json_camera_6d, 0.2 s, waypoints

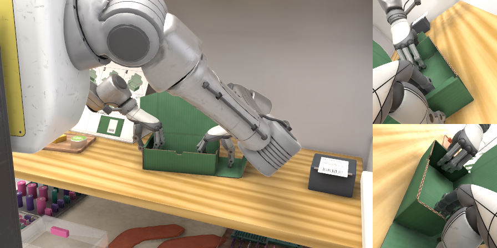R 95 121 1302, 0 89 45, -93 -17 34, 68, tips 12 8 134, 25 93 135, 7 92 135, -11 95 131. L -120 90 1318, 3 95 31, -99 -2 15, 8, tips 16 -37 134, 24 -60 134, 7 -61 135, -11 -61 131. Base. Camera 540, 3 -95 -31
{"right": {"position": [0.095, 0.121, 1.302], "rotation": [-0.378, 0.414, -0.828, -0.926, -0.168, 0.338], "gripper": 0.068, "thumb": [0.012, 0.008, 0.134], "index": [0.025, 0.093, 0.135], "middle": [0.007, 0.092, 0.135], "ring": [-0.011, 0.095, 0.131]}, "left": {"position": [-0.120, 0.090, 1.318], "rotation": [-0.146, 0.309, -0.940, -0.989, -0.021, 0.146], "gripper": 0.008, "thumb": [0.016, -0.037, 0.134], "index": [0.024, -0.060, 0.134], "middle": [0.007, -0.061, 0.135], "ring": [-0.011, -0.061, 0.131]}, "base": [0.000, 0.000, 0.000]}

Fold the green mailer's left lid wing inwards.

{"right": {"position": [0.095, 0.131, 1.305], "rotation": [-0.379, 0.411, -0.829, -0.926, -0.163, 0.342], "gripper": 0.066, "thumb": [0.012, 0.010, 0.134], "index": [0.025, 0.092, 0.135], "middle": [0.007, 0.092, 0.135], "ring": [-0.011, 0.095, 0.131]}, "left": {"position": [-0.120, 0.090, 1.320], "rotation": [-0.146, 0.307, -0.940, -0.989, -0.020, 0.146], "gripper": 0.007, "thumb": [0.016, -0.037, 0.133], "index": [0.024, -0.060, 0.134], "middle": [0.007, -0.062, 0.135], "ring": [-0.011, -0.062, 0.131]}, "base": [0.000, 0.000, 0.000]}
